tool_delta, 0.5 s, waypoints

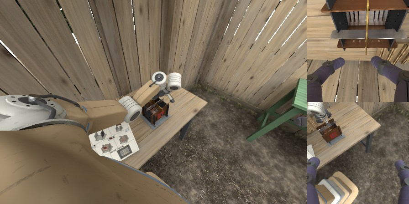R 341 158 101, -9 73 68, 100 8 5, 126, tips 0 -74 146, 0 74 147. L 32 484 521, -29 84 47, -77 9 -63, 45, tips 0 31 146, 0 -30 146. Base. Head 36 46. Camera 712, 0 72 69, 100 0 0

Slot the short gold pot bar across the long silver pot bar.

R500500501 L484478489500500500501t500501500i500500500 B499500500
